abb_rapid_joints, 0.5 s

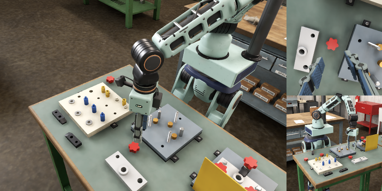R joints -45 50 -52 94 44 60 38, 551 94 977, -1 0 -100, -86 -52 1, 52. Torso joints 423. Base. Camera 907 434 1543, -55 -53 -65, -73 68 7
MoveAbsJ [-45.2,49.5,-52.0,93.9,43.8,59.5,38.0], vmax, fine, tool0;
g_MoveTo 51.6;
Set_torso [423.2];
Set_base [0.0,0.0,0.0];

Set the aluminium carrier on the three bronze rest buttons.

MoveAbsJ [-39.5,63.3,-53.5,72.3,50.4,68.4,72.1], vmax, fine, tool0;
Set_torso [424.4];
